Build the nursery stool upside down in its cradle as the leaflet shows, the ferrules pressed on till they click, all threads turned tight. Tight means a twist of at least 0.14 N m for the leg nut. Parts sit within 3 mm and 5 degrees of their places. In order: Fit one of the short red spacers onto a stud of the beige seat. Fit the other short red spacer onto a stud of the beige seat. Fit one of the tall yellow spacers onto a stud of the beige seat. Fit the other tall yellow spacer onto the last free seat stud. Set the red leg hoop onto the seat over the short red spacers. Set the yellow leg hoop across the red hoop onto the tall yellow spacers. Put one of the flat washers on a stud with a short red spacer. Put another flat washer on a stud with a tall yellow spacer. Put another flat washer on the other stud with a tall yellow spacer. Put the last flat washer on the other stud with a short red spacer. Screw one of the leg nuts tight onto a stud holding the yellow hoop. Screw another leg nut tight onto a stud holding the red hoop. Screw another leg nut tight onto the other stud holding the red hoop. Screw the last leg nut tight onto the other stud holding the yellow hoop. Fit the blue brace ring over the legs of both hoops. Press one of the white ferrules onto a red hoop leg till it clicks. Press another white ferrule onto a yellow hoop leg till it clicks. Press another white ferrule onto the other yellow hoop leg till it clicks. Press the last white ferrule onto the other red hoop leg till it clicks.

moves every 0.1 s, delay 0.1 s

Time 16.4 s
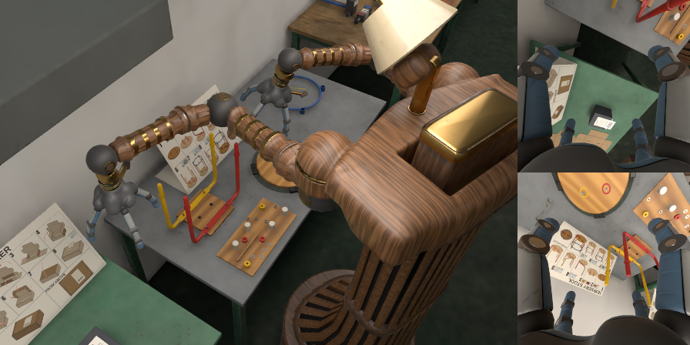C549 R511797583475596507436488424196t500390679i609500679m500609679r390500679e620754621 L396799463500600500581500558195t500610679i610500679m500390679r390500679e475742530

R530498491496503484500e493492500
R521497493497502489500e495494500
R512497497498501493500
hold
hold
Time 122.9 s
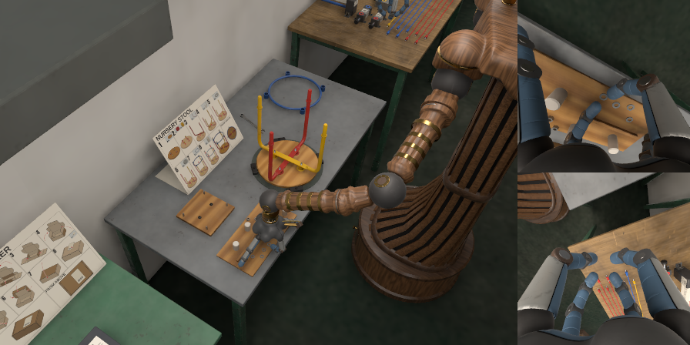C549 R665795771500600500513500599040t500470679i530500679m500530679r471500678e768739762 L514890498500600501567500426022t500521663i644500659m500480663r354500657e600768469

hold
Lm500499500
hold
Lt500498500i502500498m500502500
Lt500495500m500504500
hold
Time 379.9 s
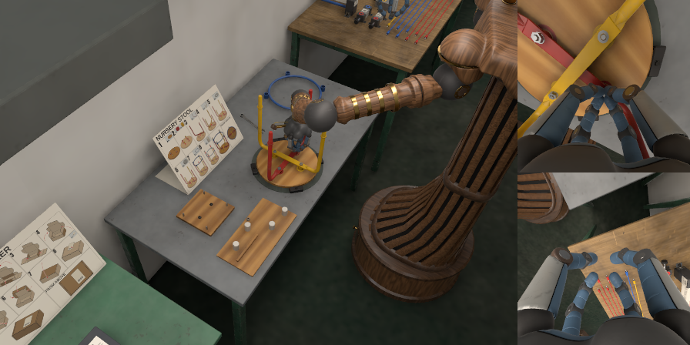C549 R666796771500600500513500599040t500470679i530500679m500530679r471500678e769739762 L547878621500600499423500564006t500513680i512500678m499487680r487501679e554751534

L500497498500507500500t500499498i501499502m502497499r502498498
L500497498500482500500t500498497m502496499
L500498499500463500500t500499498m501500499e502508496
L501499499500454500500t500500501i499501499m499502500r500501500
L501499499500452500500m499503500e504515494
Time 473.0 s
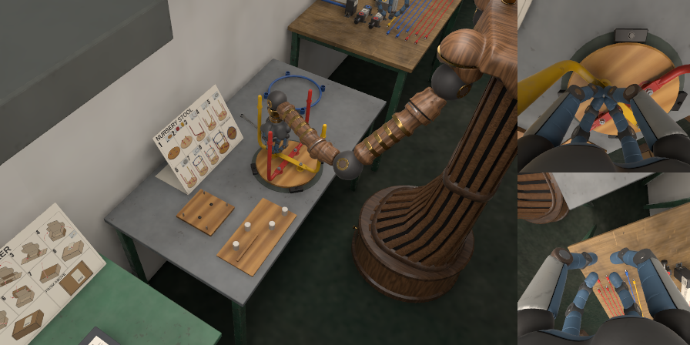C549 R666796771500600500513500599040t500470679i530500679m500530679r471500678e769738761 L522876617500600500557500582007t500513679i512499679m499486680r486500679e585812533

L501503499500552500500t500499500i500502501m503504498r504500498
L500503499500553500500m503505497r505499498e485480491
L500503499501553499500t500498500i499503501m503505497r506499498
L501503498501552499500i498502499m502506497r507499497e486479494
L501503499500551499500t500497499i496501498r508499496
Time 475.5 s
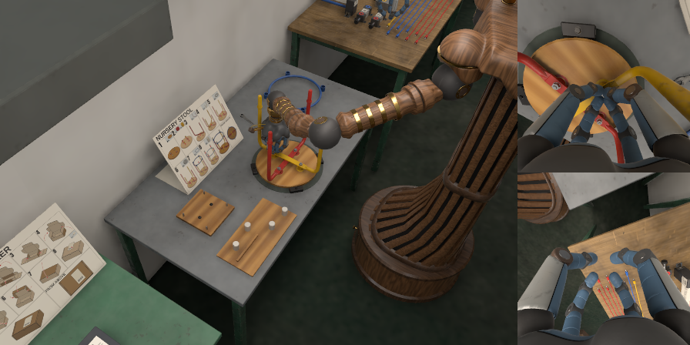C549 R666796771500600500513500599040t500470679i530500679m500530679r471500678e769738761 L522876617500600499417501556004t500510676i515500680m501487680r488499678e558765528

L501496498501506500500t500503504i495499498m501507496r500502501
L501497498500482500500t500504503i496499499m497502499e500501501
L500498499500463500500t500503501i497499499m496500500
L500499499500454500500t500501499m497499500
L501500498500453500500m498499500e503511501
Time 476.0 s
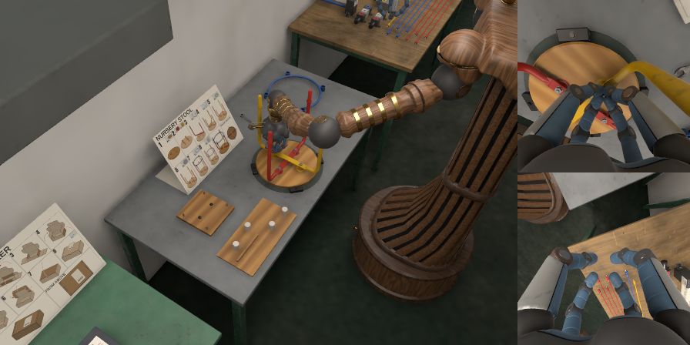C549 R665796771500600500513500599040t500470679i530500679m500530679r471500678e769739761 L522875617500600500414500551004t500512681i514501680m502489679r487500680e559765527

L501500499500453500500
L501499499500453500500
L501499499500454500500e504513501
L500500499500454500500
L500500500500453500500
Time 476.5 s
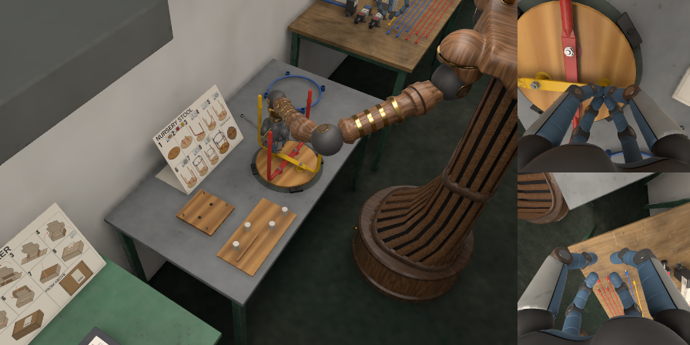C549 R665796771500600500513500599040t500470679i530500679m500530679r471500678e769739761 L522875616501600500407500463006t500513679i514500680m500487679r487500680e561771525

L501500499500452500500e505514502
L501500499500451500500
L500499499500451500500
L500500499500451500500e506516503
L501500499500451500500
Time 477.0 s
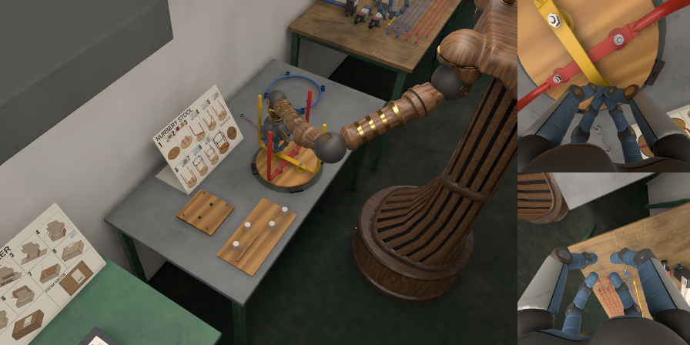C549 R665796771500600500513500599040t500470679i530500679m500530679r471500678e769739761 L522875616501600501474501403006t500513679i514500680m500487679r487500680e565780524

L501500499499451500500
L501499500500451500500e508517505
L500499500500453501500
L500500499500469501500
L501500499500488500500
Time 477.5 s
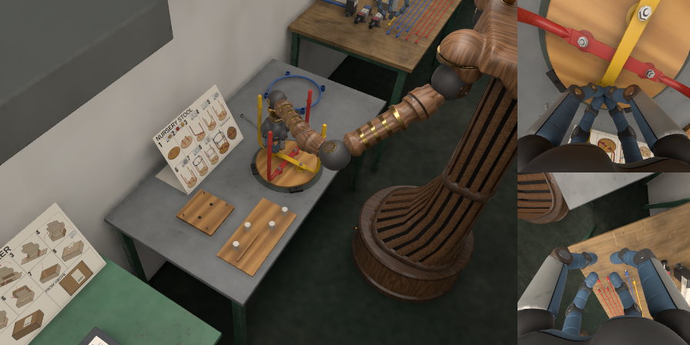C549 R665796771500600500513500599040t500470679i530500679m500530679r471500678e769738761 L522875616500600500563500422006t500513679i514500680m500487679r487500680e570789524

hold
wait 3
L501500499
hold
L501500499
hold
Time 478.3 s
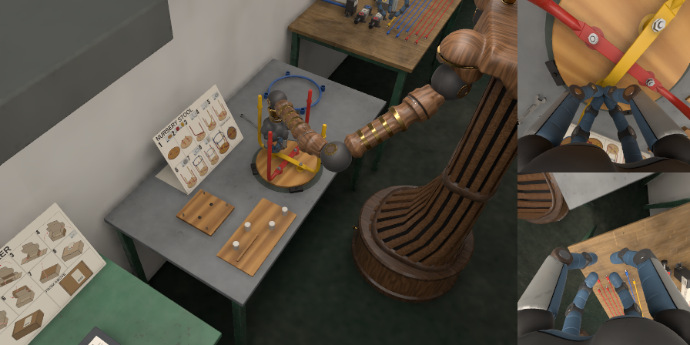C549 R665796771500600500513500599040t500470679i530500679m500530679r471500678e769739761 L522875616500600500571500430006t500513679i514500680m500487679r487500680e571791524

hold
L501499499500479500500e502506504
L501499499500458500500
L500500500500451500500
L500500499500451500500e511519509
L501500499500450500500
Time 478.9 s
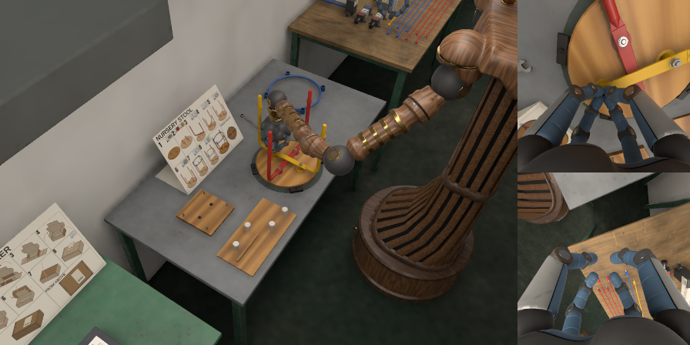C549 R665796771500600500513500599040t500470679i530500679m500530679r471500678e769739761 L522875617500600500598500483006t500513679i514500680m500487679r487500680e575797526

L500499499500451501500e511518509
L501498499500467501500
L500495499500487501500
L501493499500498500500
L501490499
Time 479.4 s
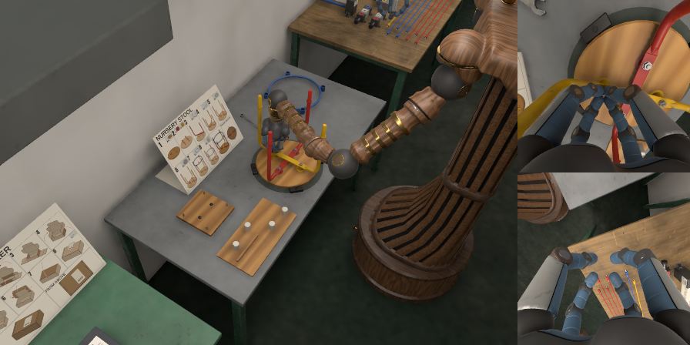C549 R665796771500600500513500599040t500470679i530500679m500530679r471500678e769739761 L522874616500600500591500541006t500513679i514500680m500487679r487500680e580804528

L500491499
hold
hold
hold
Lt500507501i517500506m500499496r482500506
Lt500524494i584500506m500495484r416500506
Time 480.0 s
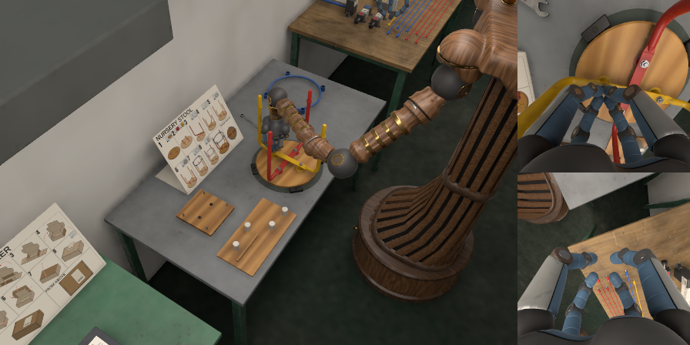C549 R665796771500600500513500599040t500470679i530500679m500530679r471500678e769739761 L522871616500600500591500540006t500513679i514500680m500487679r486500680e579804528

Lt500520487i629500477r370500477
Lt500512484i606500469
Lt500502490
Lt500494496
Lt500494499
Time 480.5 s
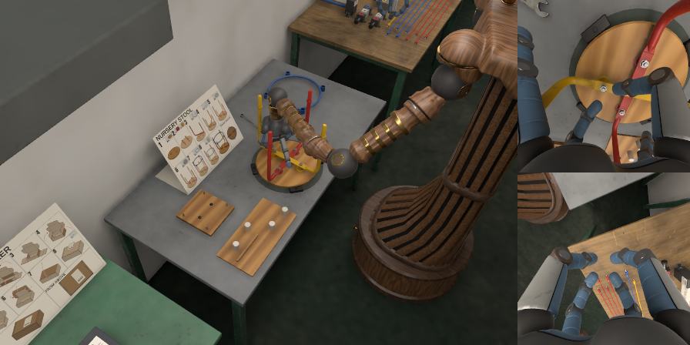C549 R665796771500600500513500599040t500470679i530500679m500530679r471500678e769739761 L522871616500600500592500540031t500533664i643500660m500483663r357500660e579804528

Lt500495499
Lt500495500
Lt500494500
Lt500494500
Lt500494500
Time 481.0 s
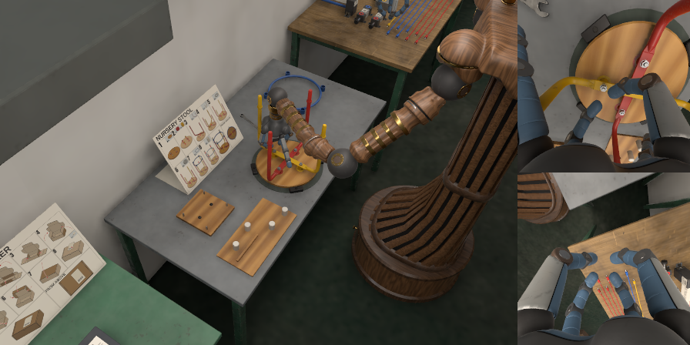C549 R665796771500600500513500599040t500470679i530500679m500530679r471500678e769739761 L522871616500600500592500540020t500522663i646500657m500482663r354500658e579804528

Lt500498498i499500501m500503497r501500501
Lt500498500i501500500m500500499r500500499
Lt500499500m500499500
Lr499500499
hold
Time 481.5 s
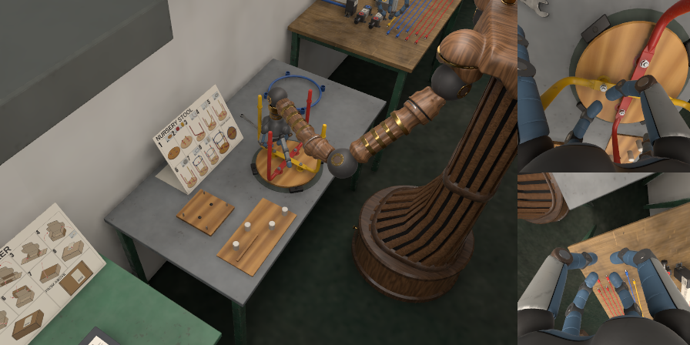C549 R665796771500600500513500599040t500470679i530500679m500530679r471500678e769739761 L522871616500600500592500540016t500518663i647500657m500483662r355500658e579804528

Lt500499504i502500498m500509500r503500501
Lt500490506i496500503m500509500r507500505
Lt500490506i482500514m500509500r518500513
Lt500489503i482500514m500509499r519500512
Lt500495503i481500512m500509499r519500512
Li480500511m500509499r520500510
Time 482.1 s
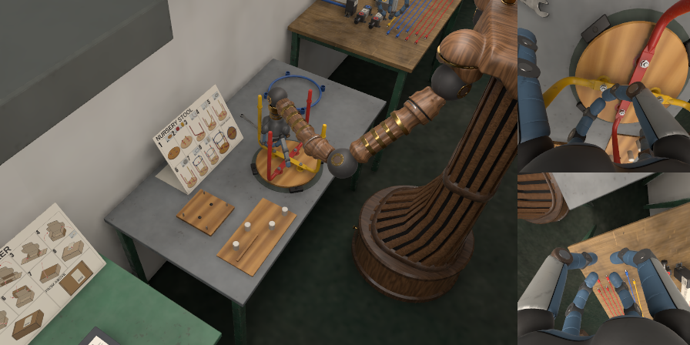C549 R665796771500600500513500599040t500470679i530500679m500530679r471500678e769739761 L522871616500600500592500540000t500508670i634500667m500492663r370500668e579804528

Lt500498501i480500510m500509499r520500509
Li479500509m500506500r521500508
Li479500507m500504502r521500506
Li479500506m500502502r521500505
Lt500497499i478500505m500500503r521500504
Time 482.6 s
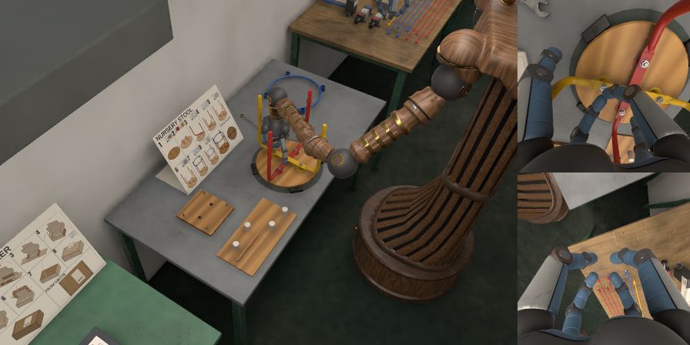C549 R665796771500600500513500599040t500470679i530500679m500530679r471500678e769739761 L522871616500600500592500540000t500509675i603500682m500495669r401500682e579804528

Lt500499501i478500503m500498504r519500503
Lt500501502i478500502m500497504r517500502
Lt500502502i478500501m500496504r516500502
Li481500500m500496504r515500501
Li482500500m500496504r515500501
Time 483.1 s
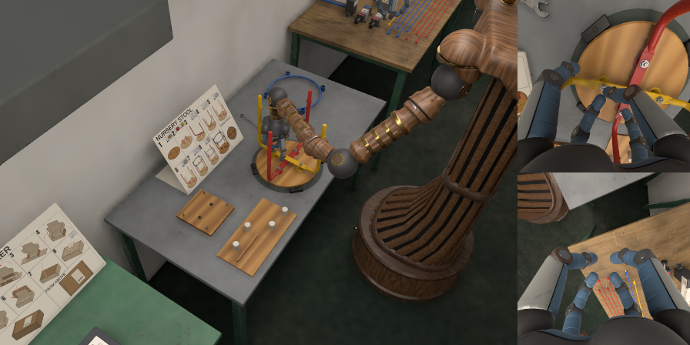C549 R665796771500600500513500599040t500470679i530500679m500530679r471500678e769739761 L522871616500600500592500540001t500512679i566500688m500491676r432500687e579804528

Li484500499r516500500
Lt500498498i485500499r515500499
Lt500497498i485500498r516500499
Lt500497498i485500498r515500498
L501501499i486500498r515500498
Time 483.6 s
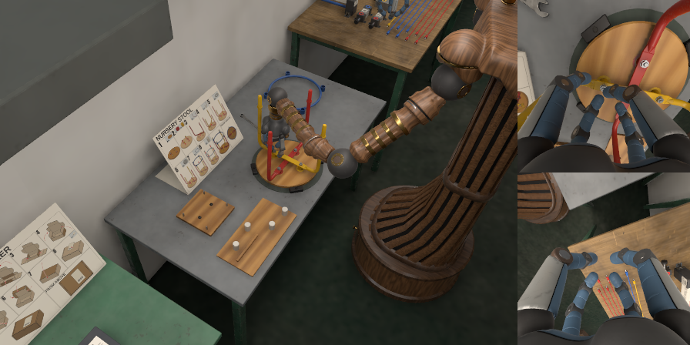C549 R665796771500600500513500599040t500470679i530500679m500530679r471500678e769739761 L522871616500600500592500540003t500510677i544500687m500488679r453500687e579804528

L501503500t500501501i486500497r515500497
L500504500t500503502i486500497r514500497
L500504499t500503502i485500496r514500496
L501504499i486500496r514500496
L501504499r512500496
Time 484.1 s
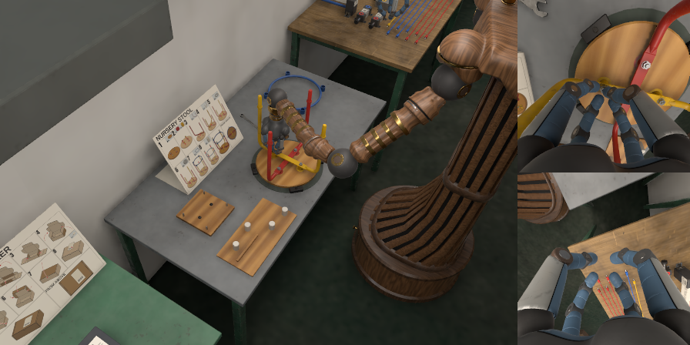C549 R665796771500600500513500599040t500470679i530500679m500530679r471500678e769739761 L522873617500600500591500540004t500511679i522500682m500488679r475500683e579804529

L500503499i495500498
L500503499
L500505499r502500499
L501507499500501500500
L501505499500517500500e494492499
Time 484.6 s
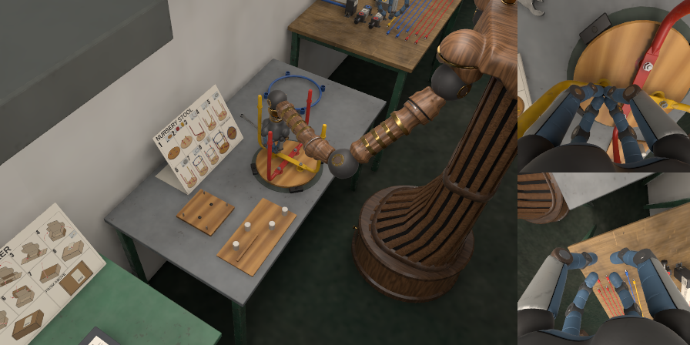C549 R665796771500600500513500599040t500470679i530500679m500530679r471500678e769739761 L522876617500600500592500540005t500512679i514500680m500488679r486500679e580805529

L501503499500537500500r503500499e488483495
L500503498500547500500m499500500r504500499
L500503498500549500500i497500498r505499498e487481496
L500503499500549500500t500499499i496500497m500501499r506497498
L501503499500549499500t500498499i494501497m501502499r507495497e487480498
